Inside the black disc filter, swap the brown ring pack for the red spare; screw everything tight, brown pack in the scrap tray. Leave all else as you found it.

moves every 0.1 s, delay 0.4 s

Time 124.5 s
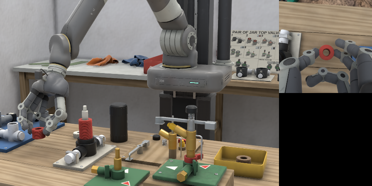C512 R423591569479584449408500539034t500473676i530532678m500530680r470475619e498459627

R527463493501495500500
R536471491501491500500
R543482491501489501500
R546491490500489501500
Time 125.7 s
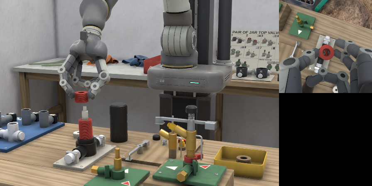C512 R459563562490584446401497514034t500473676i530532678m500530680r470475619e523442648

R500501500
R500504500
R500507500
R500511500
R500513500
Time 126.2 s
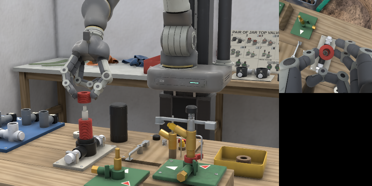C512 R460563561490583446401497513034t500473676i530532678m500530680r470475619e524442648

R500514500
R500514500
R500515500
R500515500
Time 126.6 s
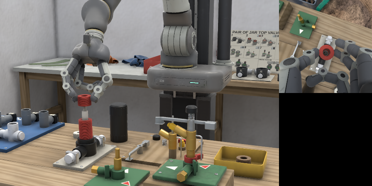C512 R460566561491583446401497513034t500473676i530532678m500530680r470475619e523443647

R500512500
R500509501
R500505500
hold
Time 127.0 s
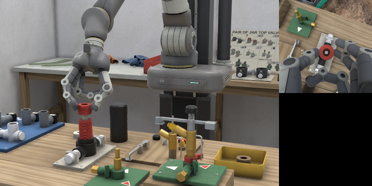C512 R460572561491584446401497513034t500473676i530532678m500530680r470475619e520444643

hold
Rt500486500m500510500
Rt500484500
Rm500511500
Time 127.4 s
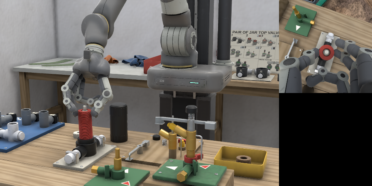C512 R460576561490583446401497513034t500473676i530532678m500530680r470475619e518445640

Rt500485499m500508499
Rt500494500m500503499
Rt500499500m500500499
Rm500499499
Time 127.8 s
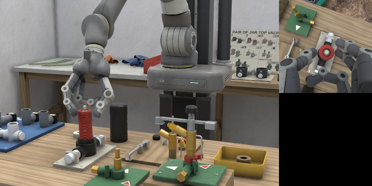C512 R460577561490583446401497513046t500466676i530532678m500535680r470475619e518445640

Rm500499499
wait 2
R500493500
R500484501
R499476505501501499500
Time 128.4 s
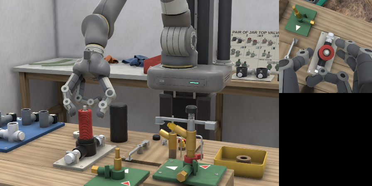C512 R460577561490583446401497513061t500456676i530532678m500540679r470475619e518445640

R497473511502502498500
R494480518506504496500
R491490526510507494500
R489498533512510493500
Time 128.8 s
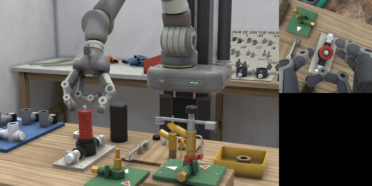C512 R460572561491584446401497513060t500457676i530532678m500540678r470475619e520444642

R488501536513511493500
R488502537513510493500
R488502537513510494500
R488502537513511495500
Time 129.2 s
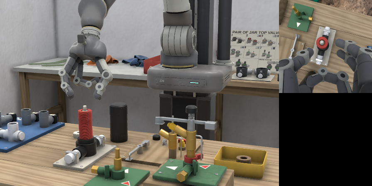C512 R458565569492588453402502520060t500457676i530532678m500540678r470475619e524442648

R489503536513511495500
R489506533514511495500
R490510529514511496500
R491517525512509497500e494509474
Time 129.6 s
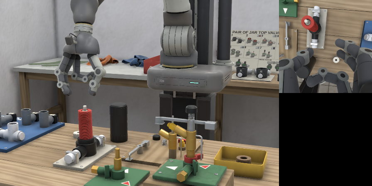C512 R452565588495596474408506538060t500457676i530532678m500540678r470475619e524442649

R493524522510507498500
R495535517506504499500
R496545512
R498549507
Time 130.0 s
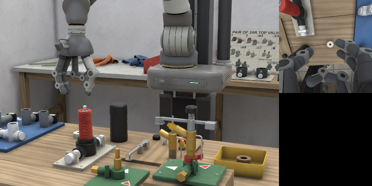C512 R447569602499600493416503553060t500457676i530532678m500540678r470475619e522443644

R500546502
R501534501
R501521500
R500509500
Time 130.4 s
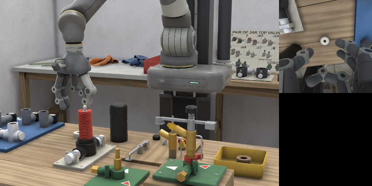C512 R445585609500600500418500558060t500457676i530532678m500540678r470475619e517449632

R500503500
hold
hold
R502502498
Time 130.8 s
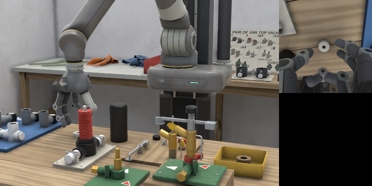C512 R445599609500600500418500558060t500457676i530532678m500540678r470475619e510455624

R503505497
R503511498
R501516499
R500516500
R500512500
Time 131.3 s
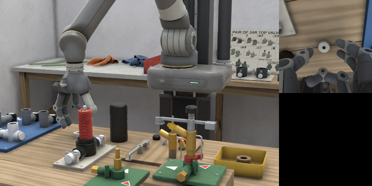C512 R445599609500600500418500558060t500457676i530532678m500540678r470475619e509456623

R501506500
hold
hold
Rt500512500m500490500
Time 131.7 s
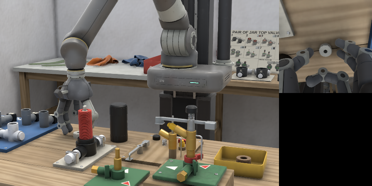C512 R446605608500600500418500558060t500457676i530532678m500540678r470475619e506459621

Rt500515500m500491501
Rm500491501
Rm500491500
Rm500490500
Rt500501500m500490499
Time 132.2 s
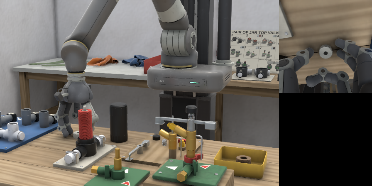C512 R446607608500600500418500558058t500458676i530532678m500539678r470475619e506459620

Rm500489499
Rt500501499m500489497
Rt500503499
Rt500505498
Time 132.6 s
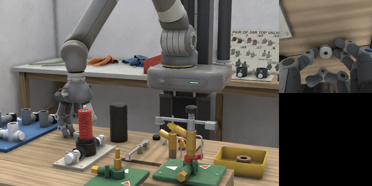C512 R446607608500600500418500558033t500471676i530532678m500527679r470475619e506459620

Rt500508498m500492498
Rt500511497
Rt500512497
R500495500
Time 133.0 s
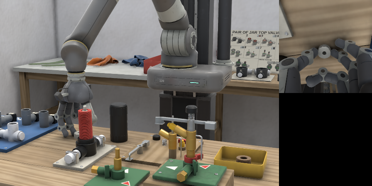C512 R446607608500600500418500558031t500468676i530532678m500522679r470475619e506459620

R500488500
R500480500
R500474500
R499477501
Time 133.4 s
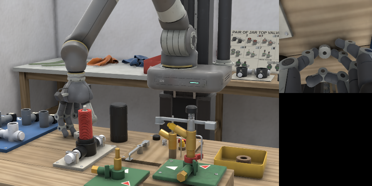C512 R446607608500600500418500558030t500470676i530532678m500523679r470475619e506459620

R500485500
R500493500
hold
hold
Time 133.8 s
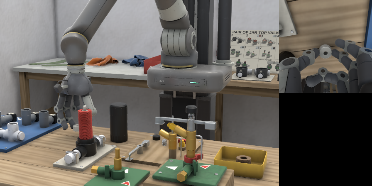C512 R446599608500600500418500558030t500472676i530532678m500525680r470475619e510455624

hold
R500493499
R500484499
R501470498
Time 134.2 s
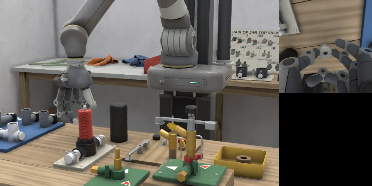C512 R446594609500600500418500558030t500472676i530532678m500525680r470475619e512453626

R502459493
R504455486
R505458480500496500500
R504471481501478500500
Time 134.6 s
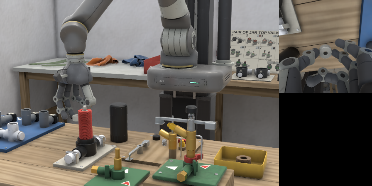C512 R446590608500600500418500558030t500472676i530532678m500525680r470475619e514452627

R504484485501458499500
R503491487500449499500
R503492487500449500500
R504493486500449500500
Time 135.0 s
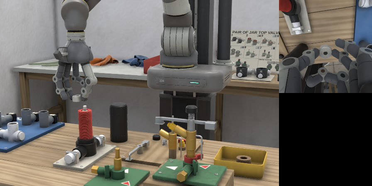C512 R448571602499600499415500552030t500472676i530532678m500525680r470475619e521446636

R504494484500449499500
R504495483500449499500
R504496483500449500500
R505496482499449500500
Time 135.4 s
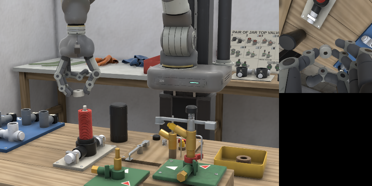C512 R450567596500600500402500479030t500472676i530532678m500525680r470475619e521445640

R505498481500449500500
R505499480500449500500
R506500479500448500500
R506499479499449500500
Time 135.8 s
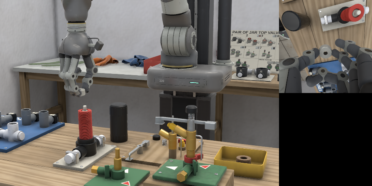C512 R451565588500600500445500416030t500473676i530532678m500525680r470475619e519445640

R505499479499449500500
R505500479500449500500
R506501479500449500500
R506500479500449500500e495504492
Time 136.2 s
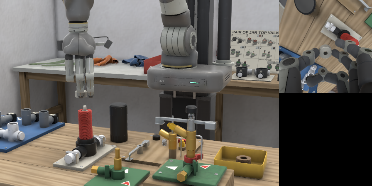C512 R454564581500600500512500401030t500473676i530532678m500525680r470475619e516446639

R505500480500449500500
R506500479499449500500
R505500480499452500500
R504500486500464500500
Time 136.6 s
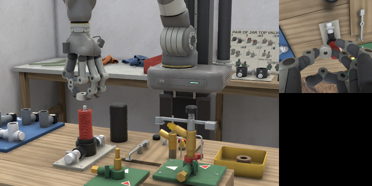C512 R456564571500600500578500438030t500473676i530532678m500525680r470475619e513448637

R503500490500477500500
R501500495499489500500
R500499499499497500500
hold
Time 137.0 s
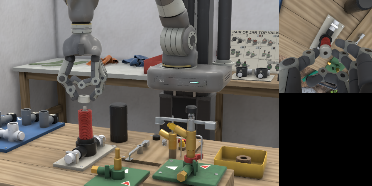C512 R459564561500600500599500516030t500473676i530532678m500525680r470475619e510450634

R500500500500500500500
hold
hold
R500503500
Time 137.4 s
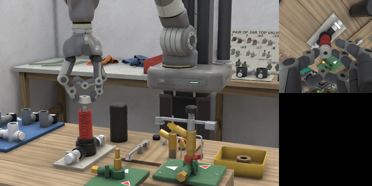C512 R459564560500600500595500531030t500473676i530532678m500525680r470475619e509451633

R500506500
R500508500
R500508500
R500507500
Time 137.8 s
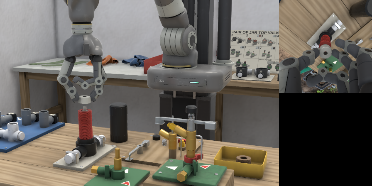C512 R459564560500600500595500531030t500473676i530532678m500525680r470475619e509451633

R500506500
hold
hold
R500501500500512500500t500498500
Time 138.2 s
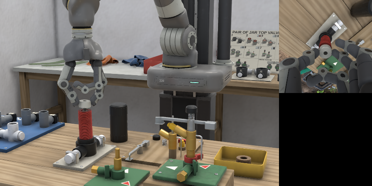C512 R459567559500600500595500531030t500473676i530532678m500525680r470475619e508452632

R500501500500526500500t500497500
R500501500500538501500t500496500
R499501500500547501500t500499500
R498501500500551500500t500501501
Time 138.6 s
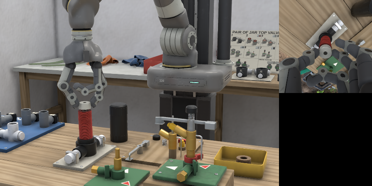C512 R459569559500600500596500529030t500472676i530532678m500525680r470475619e507452631

R498501501500553500500t500505500
R498501501501553500500
R498501501500553500500e511502490
R498501501500552500500t500503499
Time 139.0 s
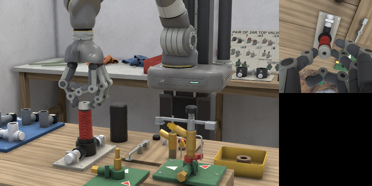C512 R460569559500600500595500469031t500468676i530532678m500523679r470475619e510452630

R499501502500552500500t500504498
R499501502501553500500t500506498
R499501502501553500500t500507497
R500501502500552500500t500508497
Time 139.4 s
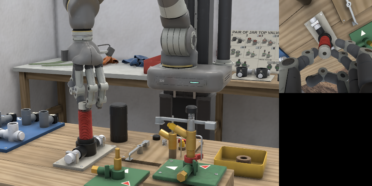C512 R460569559500600499544499410030t500469677i530532678m500523679r470475619e514452627

R500500502500552500500t500509497
R500500502501553500500
R500501501501553500500
R500501501500552500500e514506488
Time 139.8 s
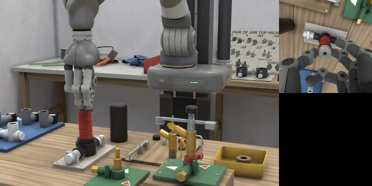C512 R459569559500600500467500406030t500471676i530532678m500524679r470475619e518453623

R500500501500552500500
R501501501500552499500
R501501501500552499500
R501500501500552500500
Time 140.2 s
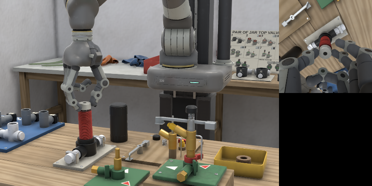C512 R459569559500600500410500457030t500471675i530532678m500525680r470475619e523454620

R501501500501552500500
R501501500500552499500
R501501500500551499500e517513483
R501501500500551500500
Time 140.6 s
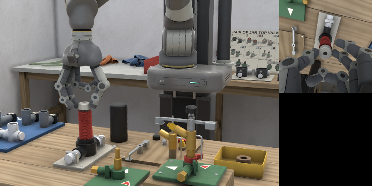C512 R459569560500600499406500534030t500472675i530532678m500525680r470475619e529457615

R501501500500552500500t500500501
R501501500500552500500t500499501
R501501500500551500500t500499502
R501501499500551500500t500501501
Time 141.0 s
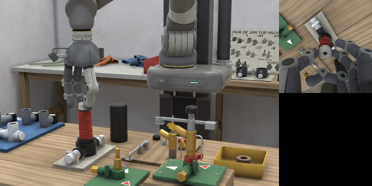C512 R459569560500600500458500591030t500472675i530532678m500525679r470475619e536461608

R500501498499552500500t500504500
R500501498499552500500t500506498
R499501499500551500500
R499501499500551499500t500502498
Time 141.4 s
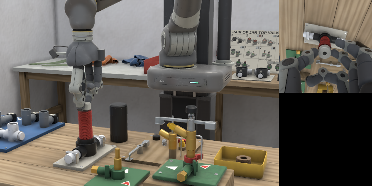C512 R459569560499600500535500594031t500469677i530532678m500524679r470475619e544469601

R499501499500550500500t500503497e510534480
R499501500500544500500t500504497e511544477
R499501500500535500500t500505497e509550477
R498501499500520500500t500507498
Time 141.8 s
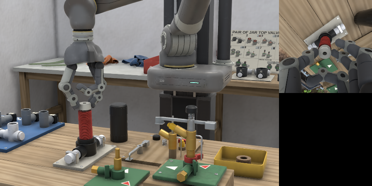C512 R459569560500600500587500549030t500470677i530532678m500524679r470475619e550480593

Rt500508498
hold
hold
R499500500500498500500t500500501m500492498e500505498
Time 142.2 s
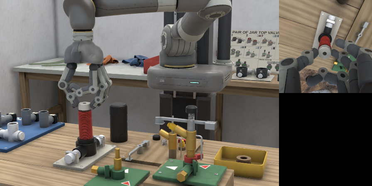C512 R460570560500600500598500481030t500470675i530532678m500524679r470475619e555497584

R499500500500497500500m500497499e500509497
R499501500500496500500t500499500m500501500e500508497
R499500501500494500500t500499499m500502500e499505498
R499500501500486500500t500497499m500504500
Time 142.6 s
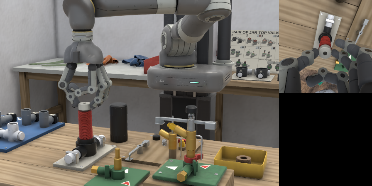C512 R459569559500600500598500480030t500471675i530532678m500524680r470475619e555500583

R499500501500475500500t500496500m500504500e497479508
R500498501500462500500t500493500i500537504m500510499r500537551
R500496501500453500500t500495501i500560498m500507499r500585563
R500497499500449500500t500498501i500566492r500617547
